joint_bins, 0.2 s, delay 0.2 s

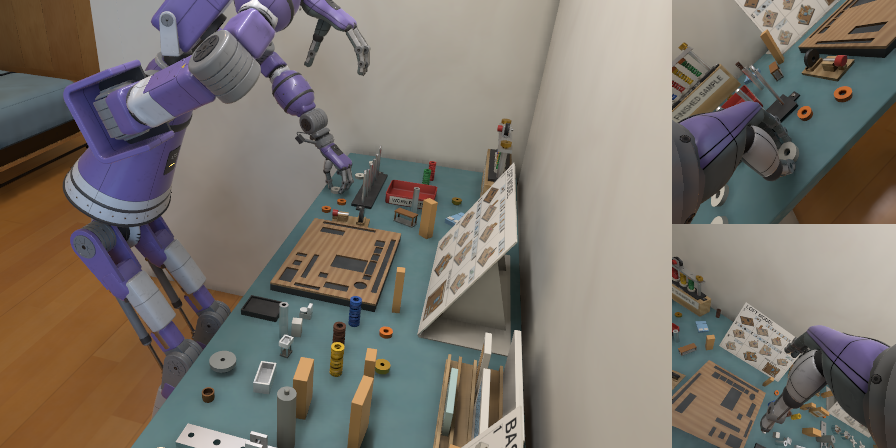R joints 140 20 -61 95 79 -115 69, 462 -26 1304, 0 0 -100, 100 0 0, 96, tips 15 -12 123, 21 106 124, 4 106 125, -13 107 122. L joints 69 97 -85 111 68 -13 13, 367 423 818, 0 0 -100, -97 26 0, 24, tips 15 -28 124, 24 -68 125, 5 -66 124, -10 -41 59. Torso joints 433. Base. Camera 759 -1151 1552, -21 86 -47, 96 27 6

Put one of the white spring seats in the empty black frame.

128 128 128 128 128 128 128 255 128 128 128 128 128 128 128 128 128 128 128 128 147 137 129 130 162 112 101 23 128 128 128 128 128 128 128 127 128 128 127 128 128 128 128 128
